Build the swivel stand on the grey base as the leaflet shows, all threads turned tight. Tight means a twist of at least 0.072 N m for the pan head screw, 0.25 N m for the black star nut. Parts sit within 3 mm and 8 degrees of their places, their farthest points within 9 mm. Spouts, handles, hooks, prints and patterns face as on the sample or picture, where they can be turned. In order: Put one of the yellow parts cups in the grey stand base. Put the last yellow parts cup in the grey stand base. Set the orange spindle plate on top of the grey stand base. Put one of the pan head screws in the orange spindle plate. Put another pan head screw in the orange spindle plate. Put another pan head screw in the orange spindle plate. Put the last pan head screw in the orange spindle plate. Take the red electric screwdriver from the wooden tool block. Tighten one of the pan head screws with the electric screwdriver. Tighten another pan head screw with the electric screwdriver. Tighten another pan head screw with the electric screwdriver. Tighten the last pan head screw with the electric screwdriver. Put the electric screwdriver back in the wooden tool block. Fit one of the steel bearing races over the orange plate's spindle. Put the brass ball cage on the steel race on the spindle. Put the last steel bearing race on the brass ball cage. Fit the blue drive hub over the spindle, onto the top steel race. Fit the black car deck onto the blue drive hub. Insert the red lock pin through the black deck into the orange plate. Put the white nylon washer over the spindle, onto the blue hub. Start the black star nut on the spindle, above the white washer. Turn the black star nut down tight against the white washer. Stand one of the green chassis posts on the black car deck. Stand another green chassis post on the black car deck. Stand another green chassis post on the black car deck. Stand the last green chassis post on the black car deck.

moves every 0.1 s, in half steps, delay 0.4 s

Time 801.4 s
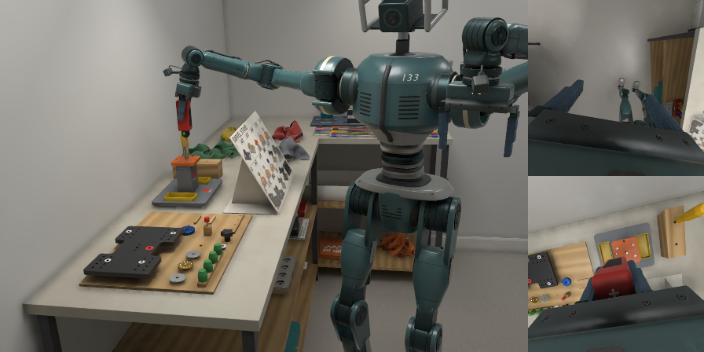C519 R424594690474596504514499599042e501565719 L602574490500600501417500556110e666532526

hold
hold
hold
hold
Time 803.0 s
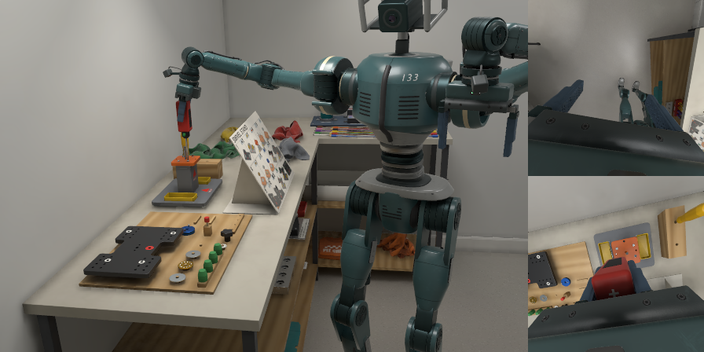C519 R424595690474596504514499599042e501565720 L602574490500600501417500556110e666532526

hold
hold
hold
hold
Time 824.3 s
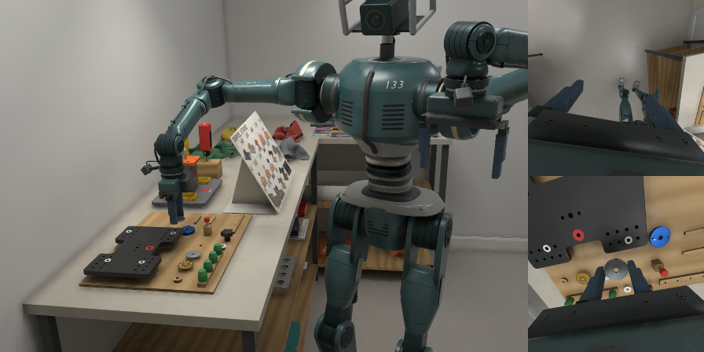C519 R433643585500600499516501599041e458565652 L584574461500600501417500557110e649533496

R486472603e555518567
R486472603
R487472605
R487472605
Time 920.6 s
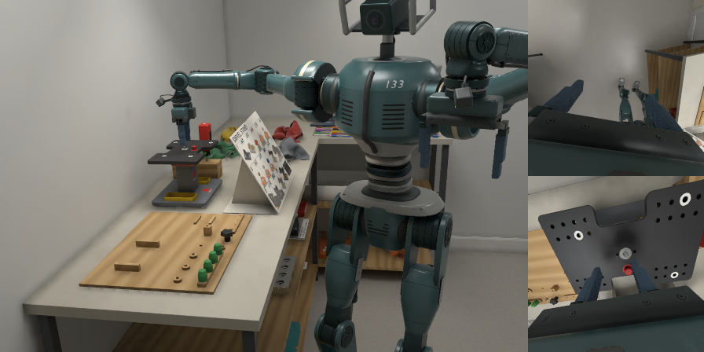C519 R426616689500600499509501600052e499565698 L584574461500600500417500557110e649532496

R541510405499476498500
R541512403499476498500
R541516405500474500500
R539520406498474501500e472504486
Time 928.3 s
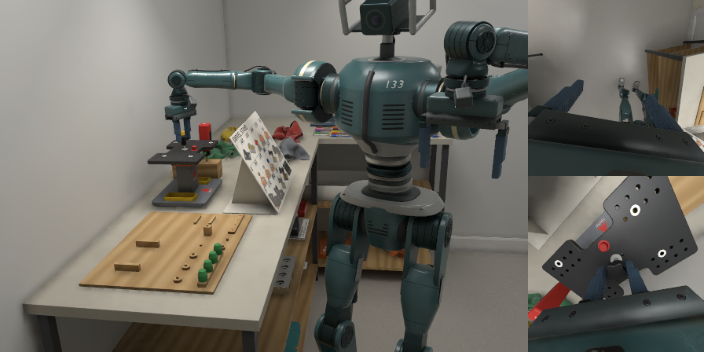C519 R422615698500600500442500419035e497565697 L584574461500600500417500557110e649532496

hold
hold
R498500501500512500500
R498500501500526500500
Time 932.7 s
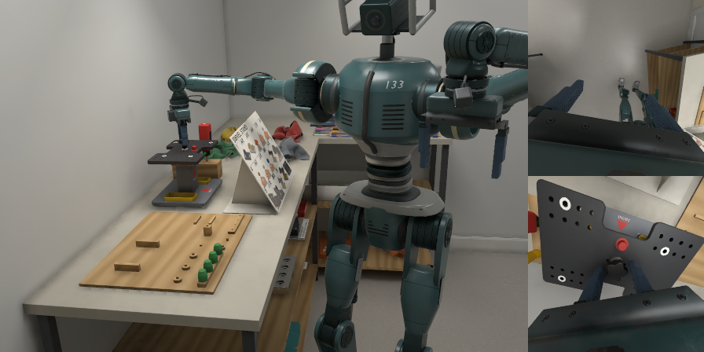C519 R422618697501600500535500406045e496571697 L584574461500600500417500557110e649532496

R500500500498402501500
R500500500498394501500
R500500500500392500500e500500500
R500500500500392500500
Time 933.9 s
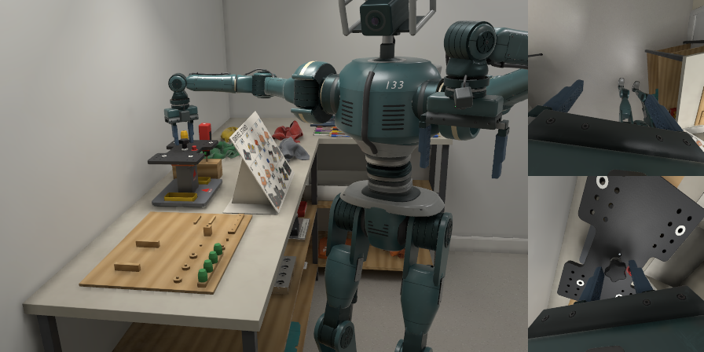C519 R422618697500600500581500559045e497568697 L584574461500600500417500557110e649533496

R501500502500392500500
R500498500500392500500
R499500498500392500500e500500500
R500500500498392501500
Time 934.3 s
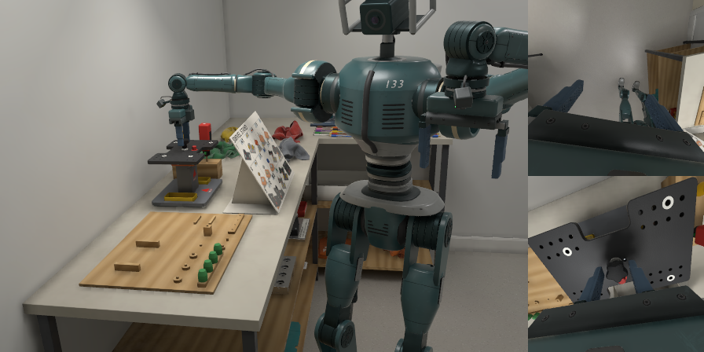C519 R422619697500600499513501599045e497568697 L584574461500600500418500557110e649532496

R500500500498392501500
R501500502500392500500
R500500500500392500500
R500500500500392500500
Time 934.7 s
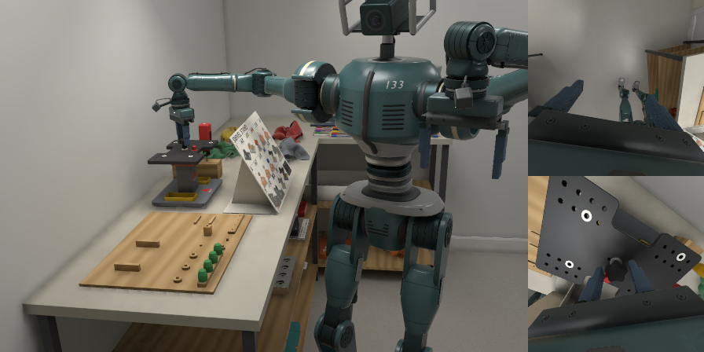C519 R422618697500600500446500584045e497567697 L585574461500600500417500556110e649533496

R500500500498392501500e502506499
R500500500498390501500
R500500500498392501500
R500500500500392500500
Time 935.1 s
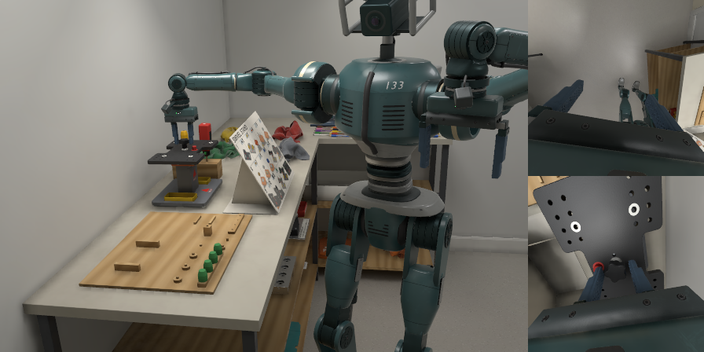C519 R422618697500600500400500509045e497566697 L584574461500600500417500557110e649533496

R500500500500396500500
R500500500500414500500
R500500500498438501500
R500500500498466501500
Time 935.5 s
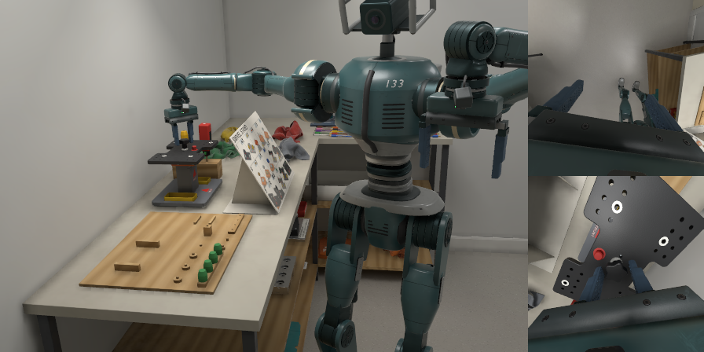C519 R422618697501600499425500434045e497566697 L584574461500600500417500557110e649532496

hold
hold
R500500500500502500475
hold
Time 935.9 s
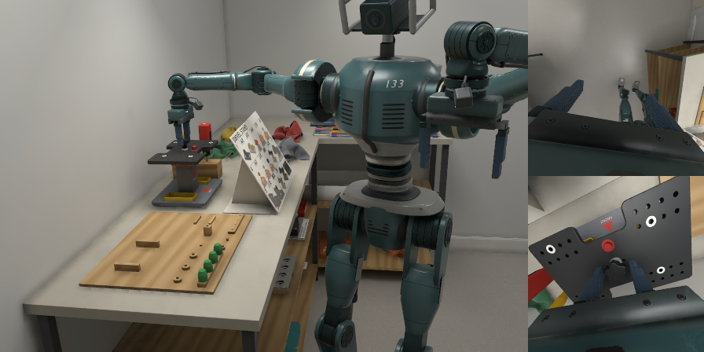C519 R422618697501600500472500404045e497565697 L584574461500600500417500557110e649532496

hold
hold
hold
hold
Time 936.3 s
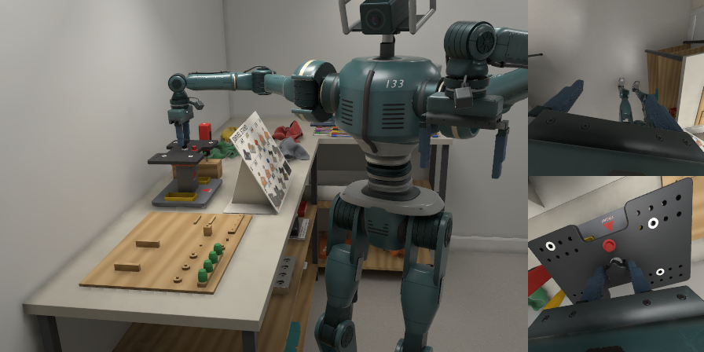C519 R422618697501600500474500404037e497565697 L584574461500600500417500557110e649532496

R498500501500504500500
R498500501500522500500e502508499
R500500500503546501500
R500500500502574499500
R500500500502596499500
R500500500502606499500
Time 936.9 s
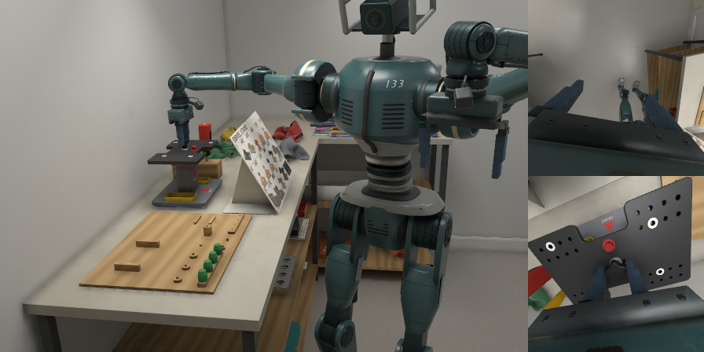C519 R422618697501600499473500404035e497565697 L584574461500600500417500557110e649532496

R500500500502608499500e496504499
R500500500502608499500
R500500500501608497500
R500500500501610497500
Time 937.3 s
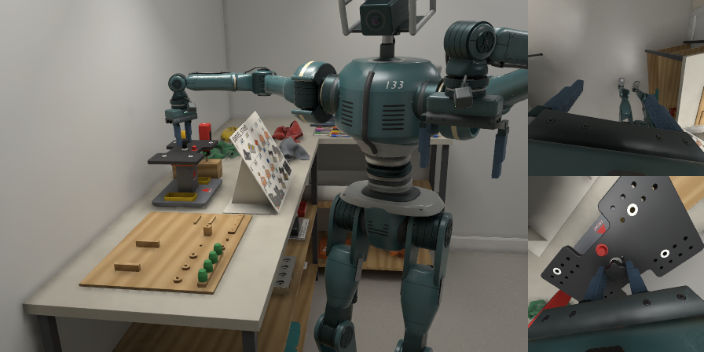C519 R422618697500600499429500430035e497566698 L584574461500600500418500557110e649533496

R500500500501608497500e495506497
R500500500501608497500
R500500500501610497500
R500500500501610497500
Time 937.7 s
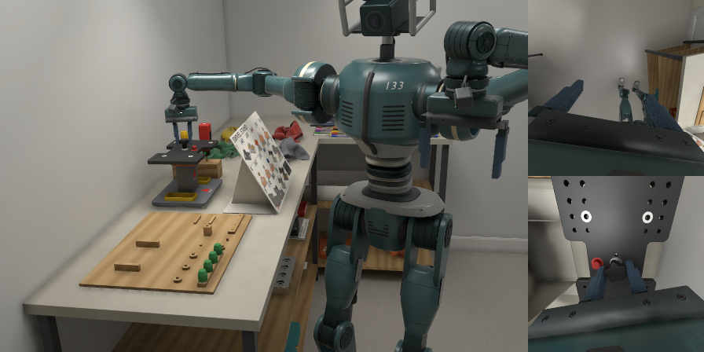C519 R422618697500600499400500502035e497567698 L584574461500600500418500557110e649533496

R500500500501608497500
R500500500499608498500
R498500501499608498500e495506497
R498500501499608498500
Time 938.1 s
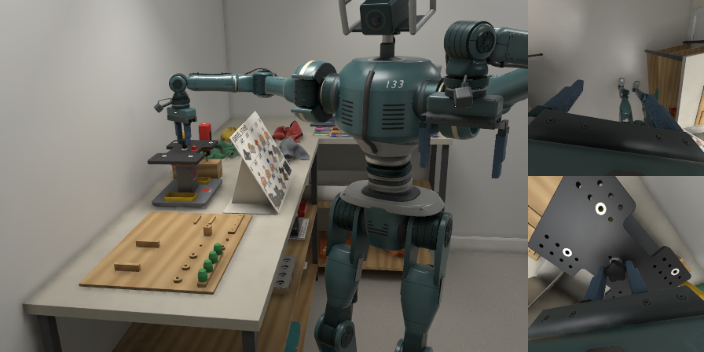C519 R422619697499600500426500567035e497567698 L584574461500600500418500557110e649532496

R498500501500610500500
R498500501502610499500
R498500501502608499500e499508498
R498500501502608499500
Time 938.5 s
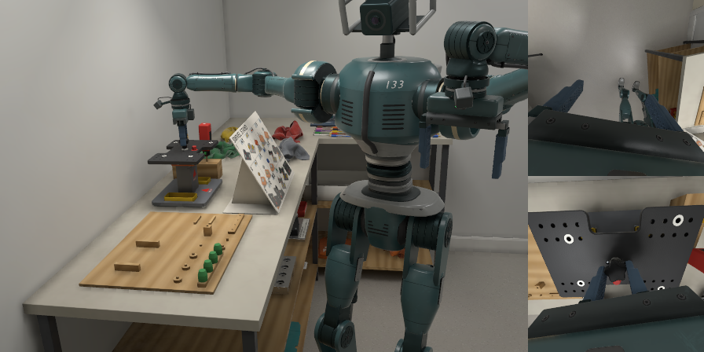C519 R422619697500600500507500600035e497568697 L585574461500600500417500556110e649533496

R498500501502608499500
R498500501502608499500
R498500501501610497500
R498500501501610497500e497508497
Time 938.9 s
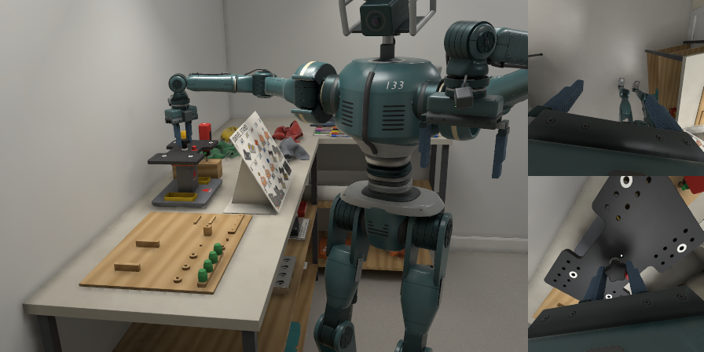C519 R422619697500600500570500571035e497569697 L585574461500600500418500557110e649533496

R500500500501608497500
R500500500501608497500
R500500500501604497500
R498500501501586497500
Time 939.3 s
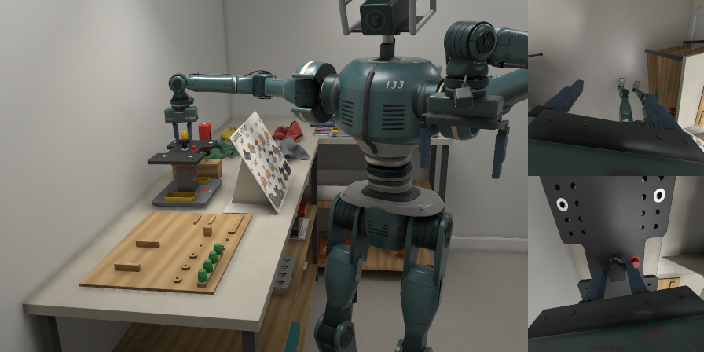C519 R422619697500600499599500488035e497569697 L585574461500600500418500557110e649532496

R498500501499562498500
R500500500500534500500
R500500500500512500500
hold
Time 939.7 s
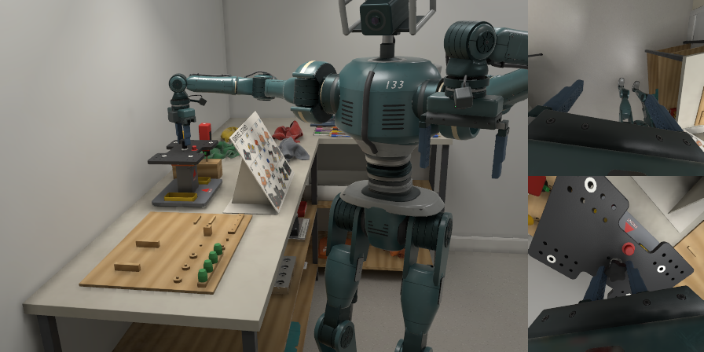C519 R422619697500600500561500421035e497570697 L584574461500600500417500557110e649532496

hold
R498500501500500500510
hold
hold
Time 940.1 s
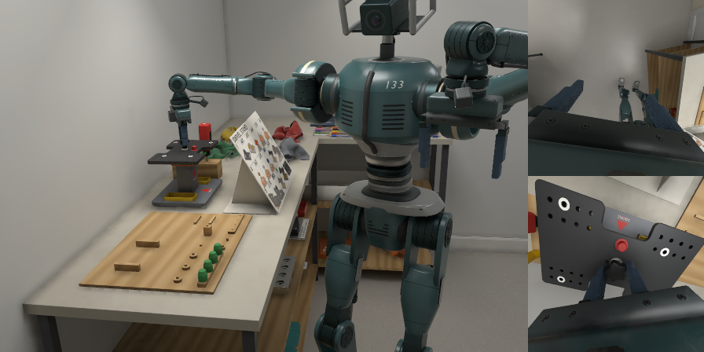C519 R422619697500600500535500406035e497571697 L584574461500600500417500557110e649532496

hold
R502500499500488500500
R502500499500466500500
R500500500500438500500
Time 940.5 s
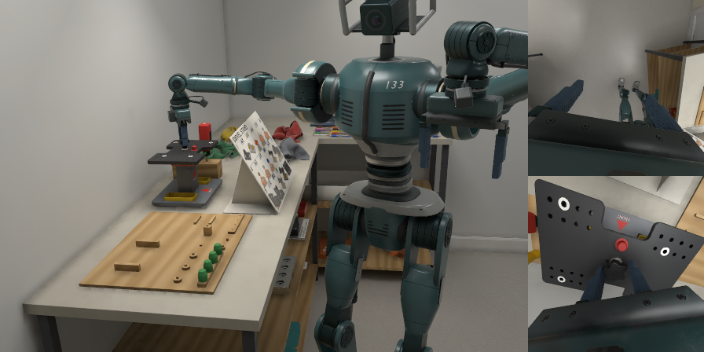C519 R422619697500600500535500406045e497570697 L584574461500600500417500557110e649532496

R500500500500412500500e496502499
R500500500498398501500
R500500500498394501500
R500500500500392500500
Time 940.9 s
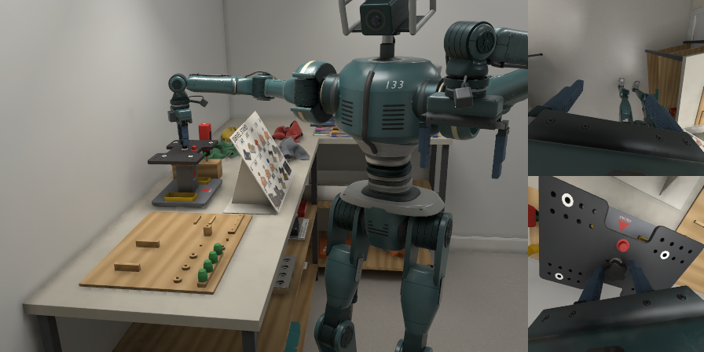C519 R422619697500600500546500411045e497570697 L584574461500600500417500557110e649532496

R500500500500392500500
R500500500500392500500
R500500500498392501500e496502499
R500500500498392501500
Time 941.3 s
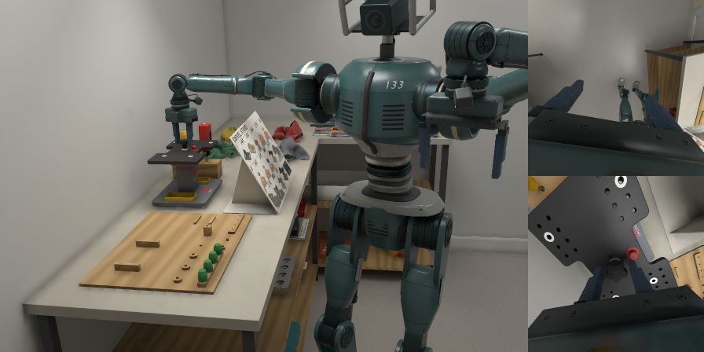C519 R422619697500600500593500462045e497570697 L584574461500600500418500557110e649533496

R500500500500392500500
R500500500500392500500
R500498500500392500500
R500500500500392500500
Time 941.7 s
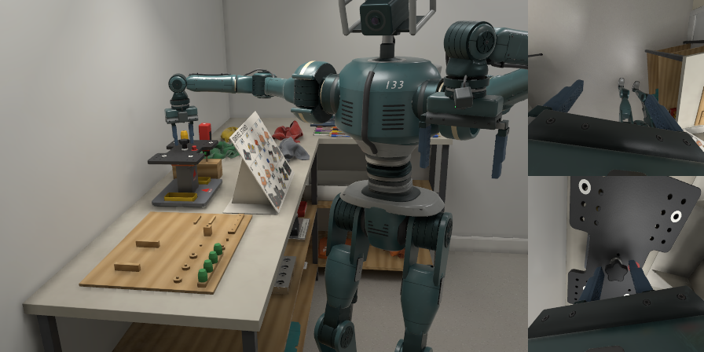C519 R422619697500600500595500532045e497569697 L584574461500600500417500557110e649532496

R500500500500392500500e496502499
R500500500498392501500
R500500500498392501500
R500500500500392500500
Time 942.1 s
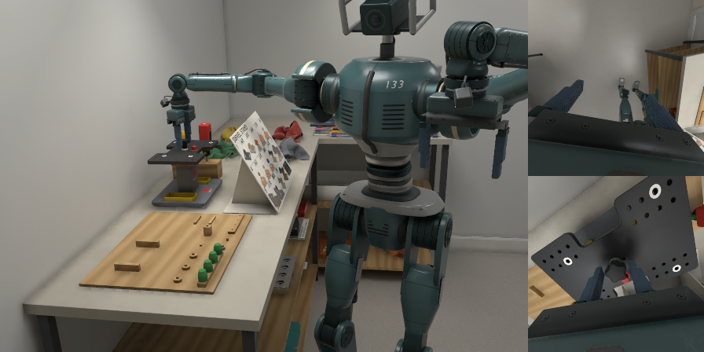C519 R422619697500600500533500594045e497568697 L584574461500600500418500557110e649532496

R500500500500392500500
R500500500500392500500
R500500500500392500500e502506499
R500500500498392501500
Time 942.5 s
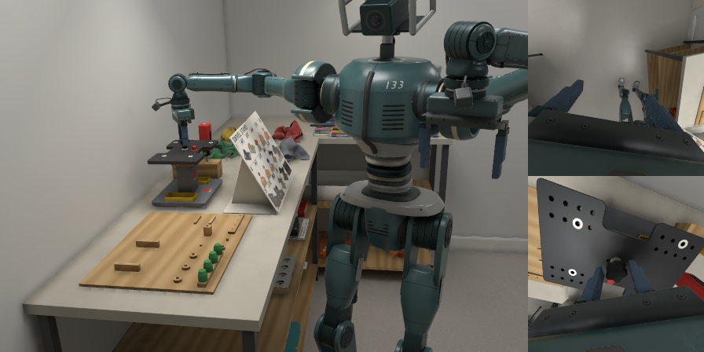C519 R422619697500600500455500589045e497567697 L584574461500600500417500557110e649533496

R500500500498392501500
R500500500500392500500
R500500500500392500500
R500500500500392500500
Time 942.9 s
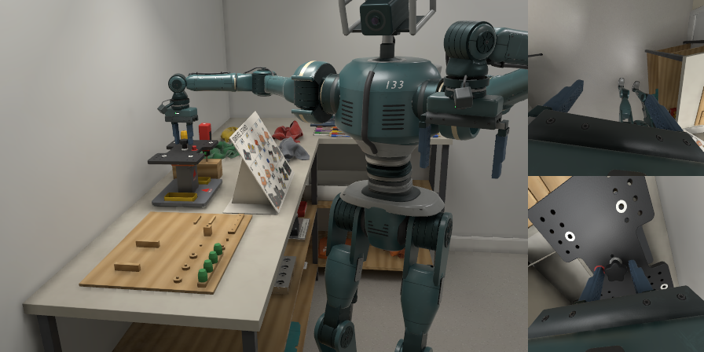C519 R422619697500600500404500529045e497567697 L584574461500600500418500557110e649532496

R500500500498392501500e500504500
R500500500498404501500
R500500500500424500500
R500500500500452500500
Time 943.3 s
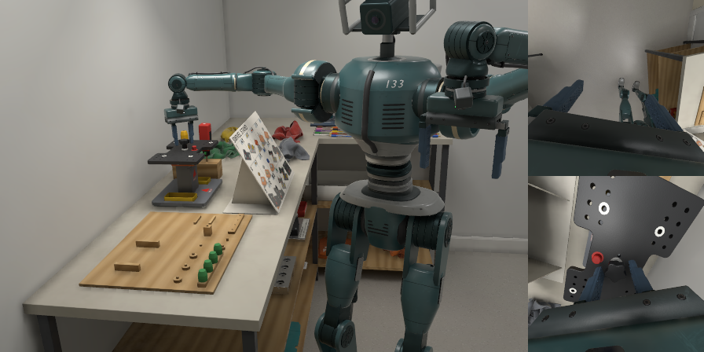C519 R422619697500600500413500451045e497566697 L584574461500600500417500557110e649532496

hold
R500500500500496500500
hold
R500500500500500500475
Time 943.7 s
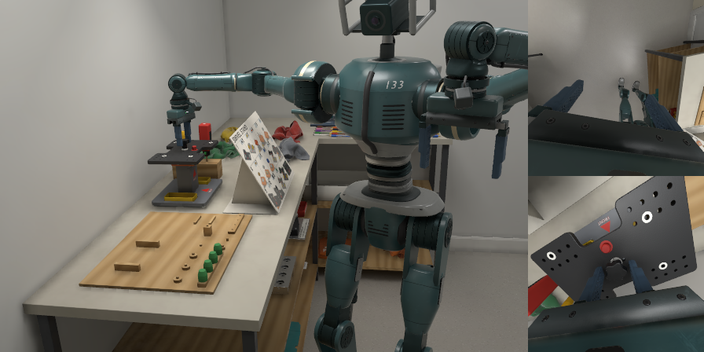C519 R422619697500600500459500409045e497566697 L584574461500600500417500557110e649532496

hold
hold
hold
hold
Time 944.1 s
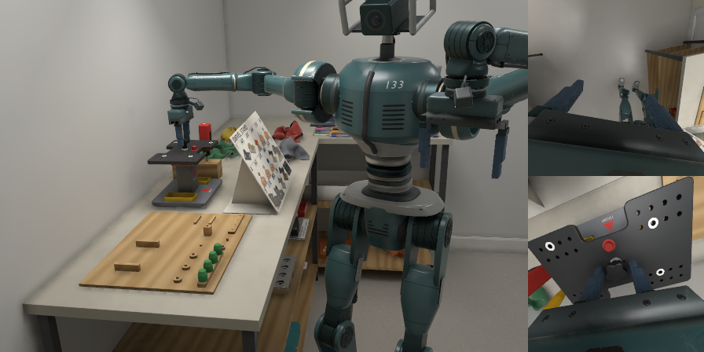C519 R422619697501600500474500404045e497566697 L584574461500600500418500557110e649532496

hold
R500500500500512500500
R500500500500534500500
R500500500500562500500
R500500500500588500500
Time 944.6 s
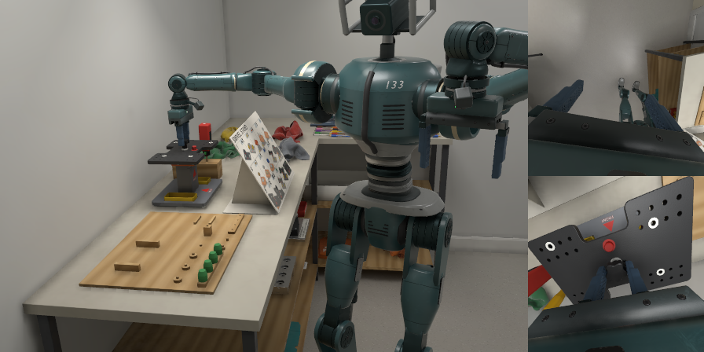C519 R422619697500600500474500404035e497566697 L584574461500600500418500557110e649532496

R500500500502602499500
R500500500502606499500e502508499
R500500500502608499500
R500500500502608499500
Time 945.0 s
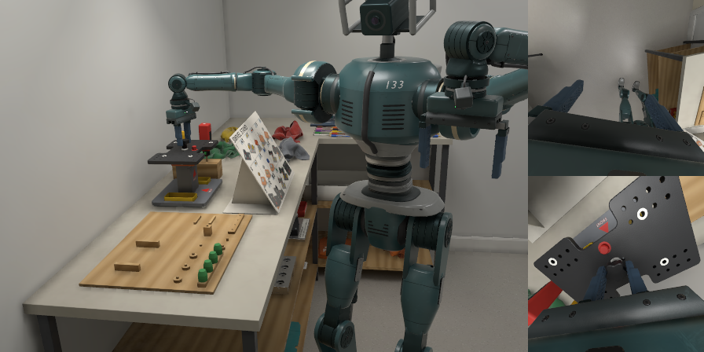C519 R422619697500600500443500418035e497566697 L584574461500600500417500557110e649532496

R500500500502608499500
R500500500501610497500
R498500501501608497500
R498500501501608497500e495504497
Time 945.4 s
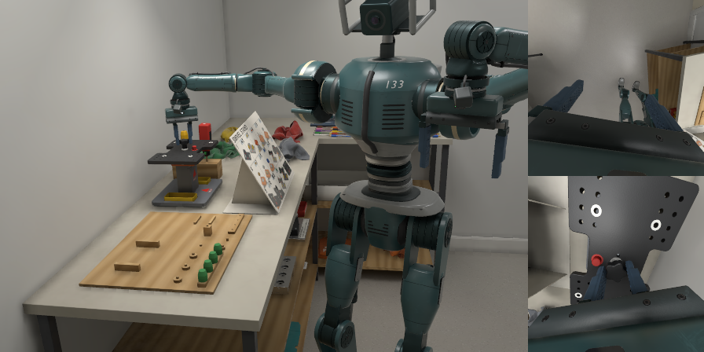C519 R422619697500600499402500483035e497567698 L584574461500600500418500557110e649532496

R498500501501608497500
R498500501501608497500
R498500501501608497500
R498500501499608498500e495504497
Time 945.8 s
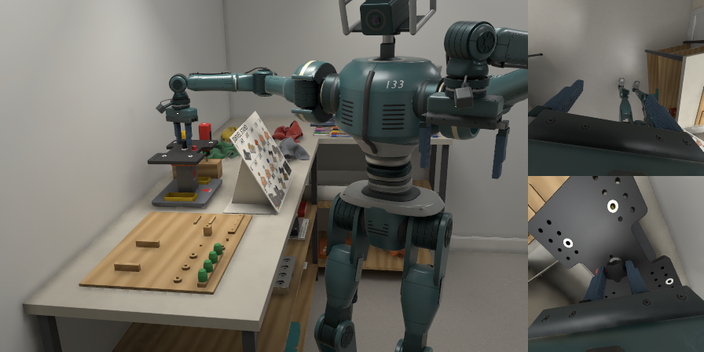C519 R422619697499600500419500559035e497567698 L585574461500600500417500556110e649532496

R498500501500610500500
R498500501502610499500
R498500501502608499500e499510498
R498500501502608499500
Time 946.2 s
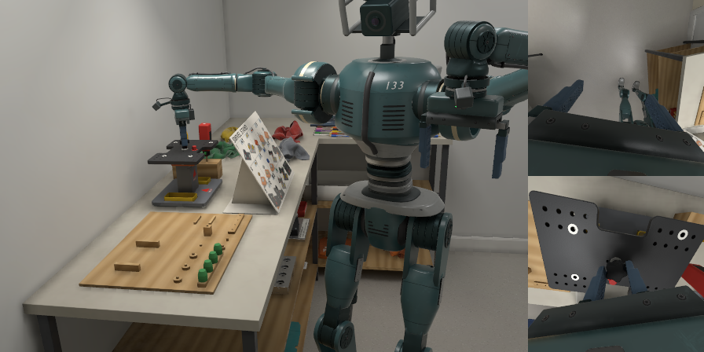C519 R422619697500600500477500597035e497567697 L585574461500600500417500557110e649533496

R498500501502608499500
R498500501501608497500
R498500501501608497500
R498500501501608497500
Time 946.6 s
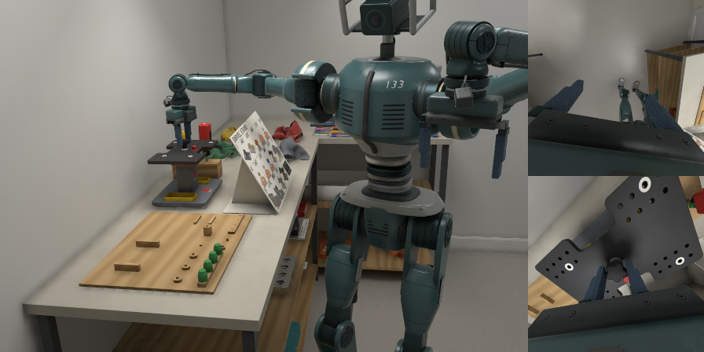C519 R422619697500600500563500578035e497569697 L584574461500600500418500557110e649532496

R498500501501608497500
R500500500501610497500e495510497
R500500500501608497500
R500500500501608497500
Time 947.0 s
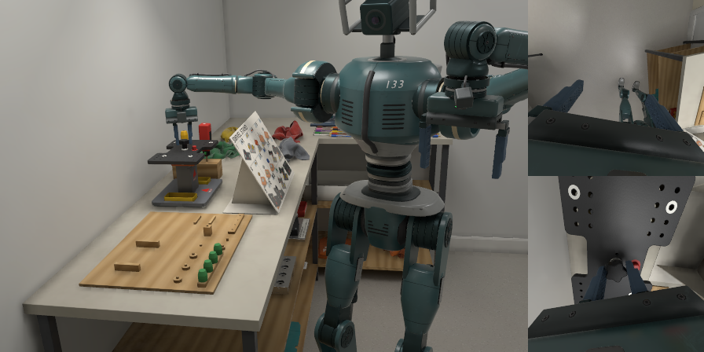C519 R422619697500600499600501509035e497569697 L585574461500600500418500557110e649532496

R500500500501596497500
R500500500501576497500
R500500500499548498500
R500500500499520498500
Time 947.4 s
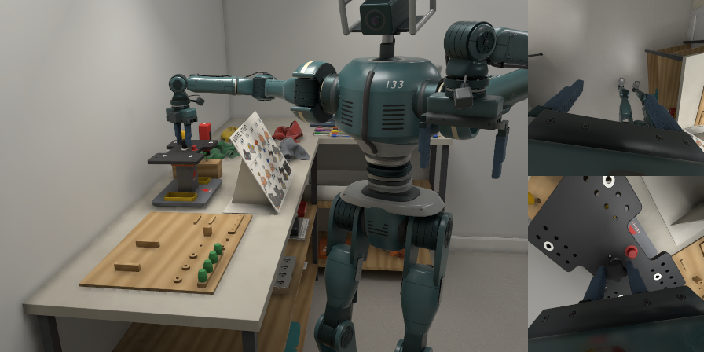C519 R422619697499600500582500442035e497571697 L584574461500600500417500556110e649532496

hold
hold
R500500500500500500510
hold
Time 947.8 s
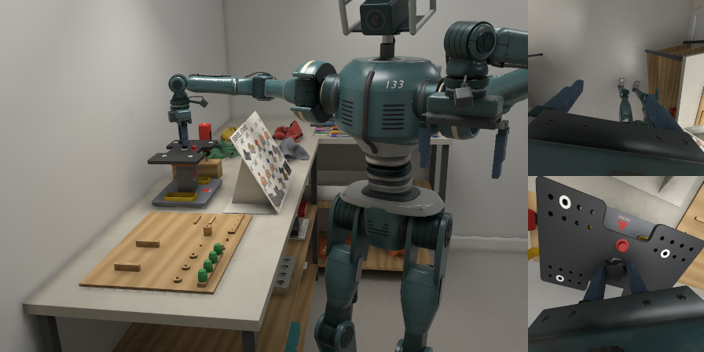C519 R422619697500600500536500407035e497571697 L584574461500600500417500557110e649532496

hold
hold
R500500500499496498500
R500500500499478498500
R500500500500454500500
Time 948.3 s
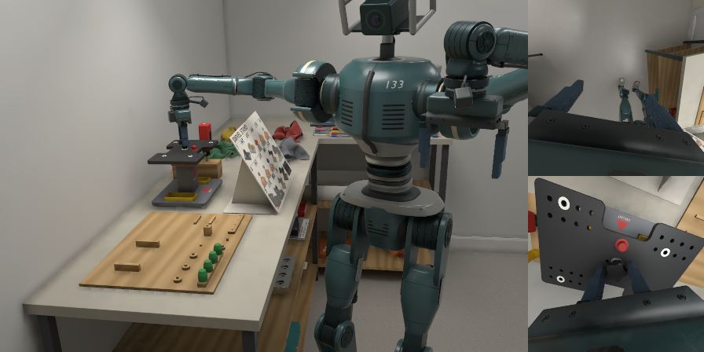C519 R422619697500600500536500407043e497571697 L584574461500600500418500557110e649532496

R500500500498426501500
R500500500498404501500
R500500500500394500500e500500500
R500500500500392500500
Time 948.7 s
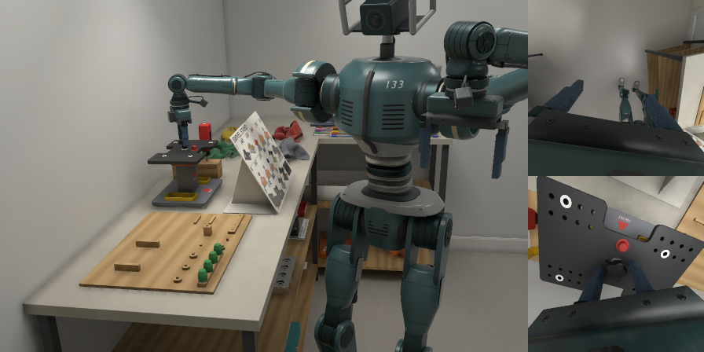C519 R422619697501600500542500409045e496570697 L584574461500600500418500557110e649532496

R500500500498392501500
R500498500498392501500
R500500500498392501500
R500500500500392500500e500500500
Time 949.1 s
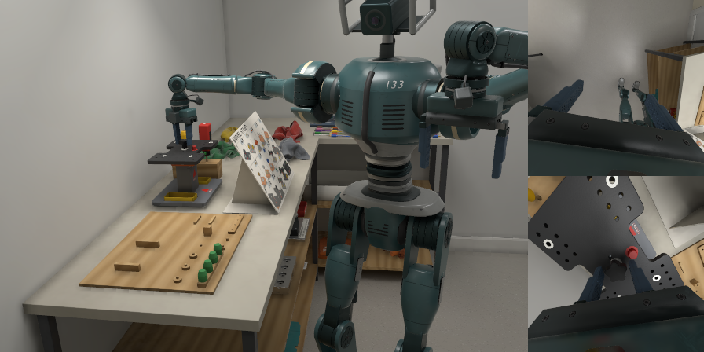C519 R422619697501600500589500454045e497570697 L584574461500600500417500556110e649532496

R500500500500392500500
R500500500498392501500
R500500500498392501500
R500500500500392500500
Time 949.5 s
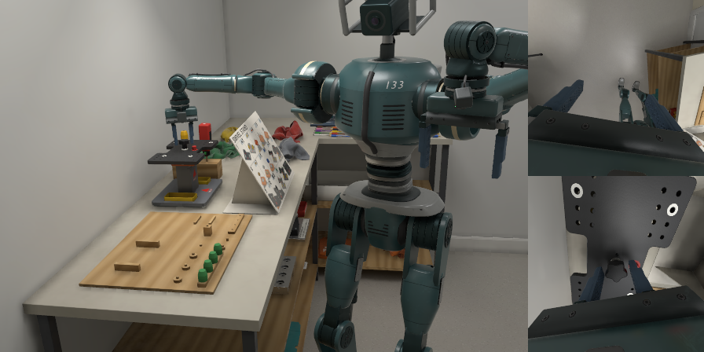C519 R422619697500600500595500532045e497568697 L584574461500600500417500557110e649533496

R500500500500392500500
R500500500498392501500e500500500
R500500500498392501500
R500500500500392500500
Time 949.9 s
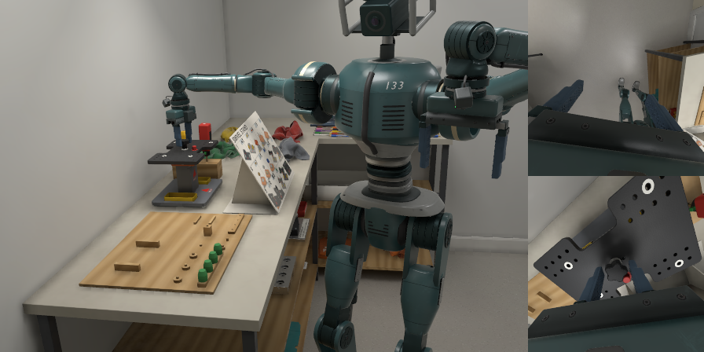C519 R422619697500600500542500591045e497568697 L584574461500600500418500557110e649533496

R500500500500392500500
R500500500500390500500e502506499
R500500500498392501500
R500500500498392501500
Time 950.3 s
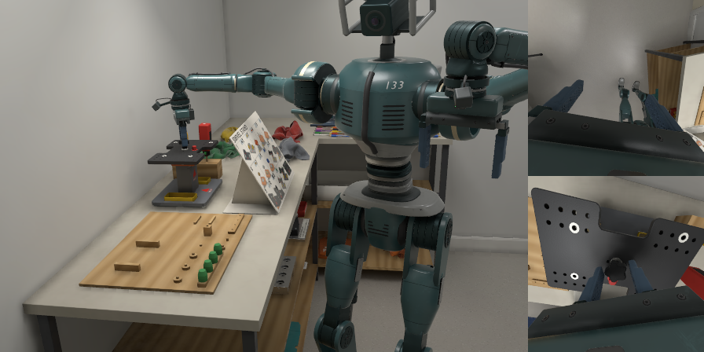C519 R422619697500600499473501596045e497567697 L584574461500600500418500557110e649533496

R500500500500392500500
R500500500500392500500
R500500500500392500500
R500500500498392501500
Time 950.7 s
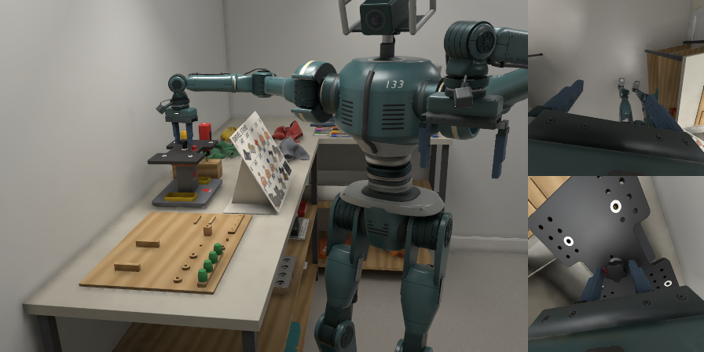C519 R422619697500600500408500538045e497567697 L584574461500600500418500557110e649532496

R500500500498392501500e500506500
R498500501498396501500
R500500500498414501500
R500500500500438500500
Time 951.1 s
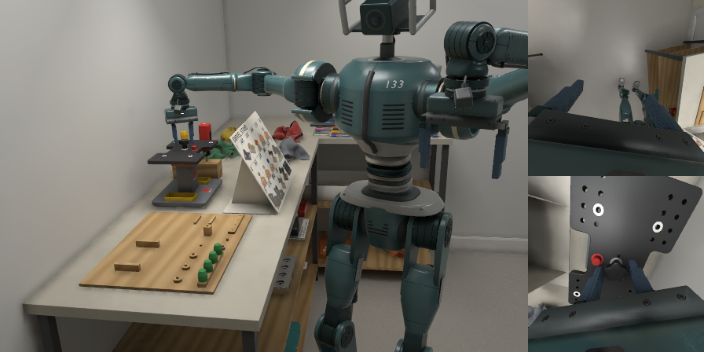C519 R422619697501600500409501460045e497566697 L584574461500600500417500557110e649532496

R500500500500466500500
hold
hold
R500500500500500500475
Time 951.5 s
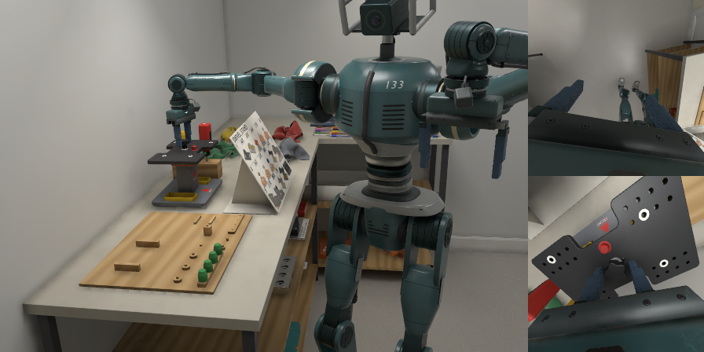C519 R422619697501600500460500408045e497566697 L584574461500600500417500557110e649532496

hold
hold
hold
hold
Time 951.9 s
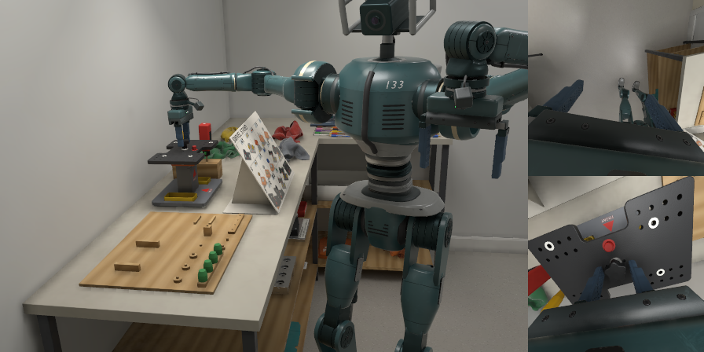C519 R422619697501600500474500403045e497566697 L584574461500600500417500557110e649532496

hold
R500500500500504500500
R500500500500524500500
R500500500500548500500
R500500500502574499500
R500500500502596499500
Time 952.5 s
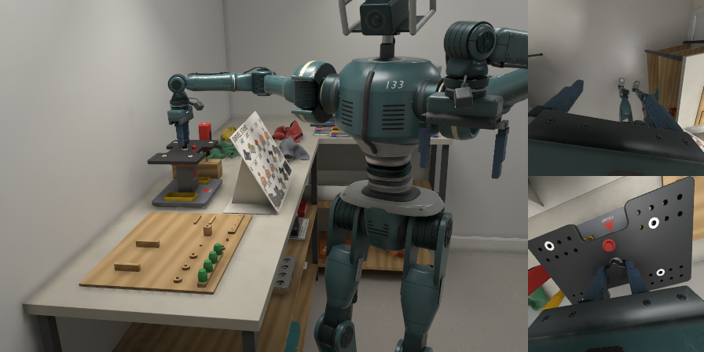C519 R422619697501600500474500403035e497566697 L584574461500600500418500557110e649532496

R500500500502606499500e500504500
R500500500502608499500
R500500500502608499500
R500500500504608499500
